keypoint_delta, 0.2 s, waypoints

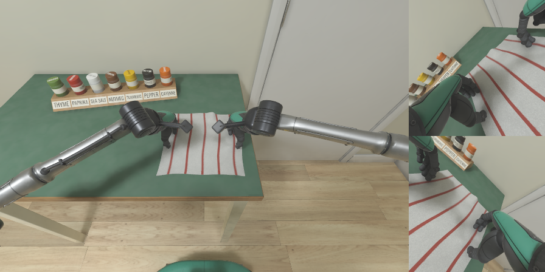R 102 481 382, 1 100 0, -18 0 98, 43, tips 15 18 124, 23 76 125, 7 76 125, -10 40 66, -21 39 60. L -112 481 385, 0 100 2, -16 2 -99, 43, tips 15 -18 124, 21 -76 125, 4 -76 125, -12 -77 122, -27 -79 109. Base. Head 0 44. Camera 496, 0 78 63, 100 0 0

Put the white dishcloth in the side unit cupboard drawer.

R500503500501500496499500505t500500500i501501500m500500500r500500500l500500499 L500503500501501505499501496t500501500i500500500m500500500r500500500l500500500 B500500500 E500501
